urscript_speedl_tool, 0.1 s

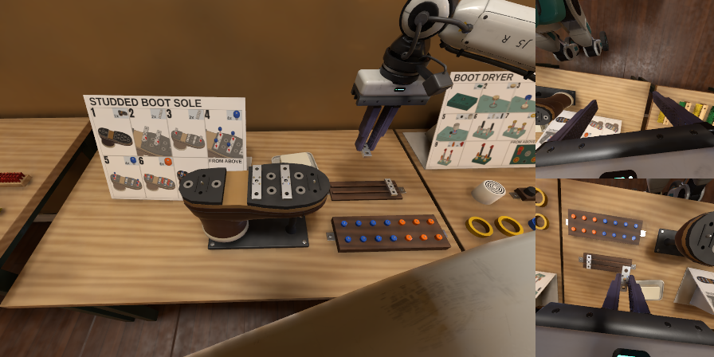R 229 361 386, 0 100 0, -100 0 -2, 17. L -453 217 88, 0 100 0, -95 0 -31, 128. Base. Head -18 52. Camera 1306, 0 79 62, 100 0 0

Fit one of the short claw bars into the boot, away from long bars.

speedl(in_tool([0.063, 0.193, -0.118, 0.00, 0.00, 0.00]), a=5) # right
rq_move(255) # right
speedl(in_tool([0.000, 0.000, 0.000, 0.00, 0.00, 0.00]), a=5) # left
rq_move(0) # left
set_base([0.000, 0.000, 0.00])
set_head([0.00, 0.00])
